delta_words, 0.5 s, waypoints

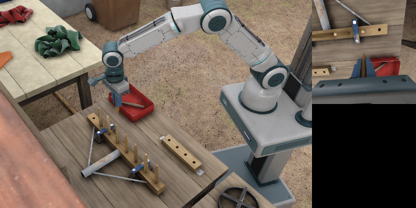R -119 834 866, 2 100 0, -65 1 76, 11. Camera 963, 3 69 72, 100 -4 0

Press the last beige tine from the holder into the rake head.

R left 93 down 11 tipaway 0 close 11
